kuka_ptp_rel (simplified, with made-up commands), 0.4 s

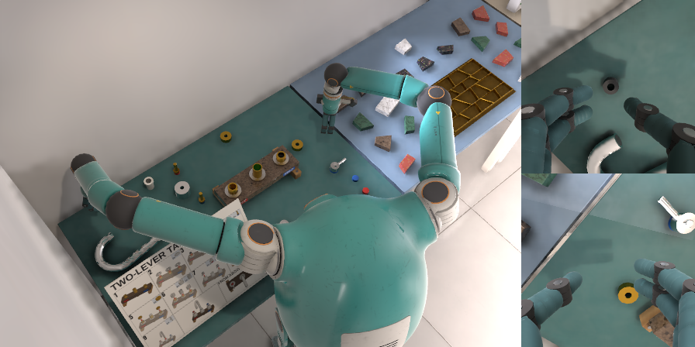R joints 95 49 -79 83 -87 83 74, 542 -145 113, 0 0 -100, -94 35 0, 53, tips 0 -35 145, 12 34 146, -12 35 147. L joints 93 87 -119 61 -53 60 -121, 443 630 58, 1 0 -100, -19 -98 0, 31, tips 0 25 146, 12 -23 147, -12 -24 147. Torso joints 465. Base. Camera -454 367 1545, 51 -14 -85, -26 -97 1

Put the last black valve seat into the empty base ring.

R: PTP_REL {A1 -0.14, A2 0.05, A3 -0.04, A4 -0.12, A5 -0.06, A6 -0.12, A7 -0.20}
R: GRIP(53.0)
L: PTP_REL {A1 -0.65, A2 -0.39, A3 0.11, A4 -0.10, A5 0.22, A6 -0.56, A7 0.02}
L: GRIP(21.9)
L: SET_thumb({thumb_x 0.0, thumb_y -4.7, thumb_z -0.1})
L: SET_index({index_x 0.0, index_y 5.4, index_z -0.1})
L: SET_middle({middle_x 0.0, middle_y 5.4, middle_z -0.1})
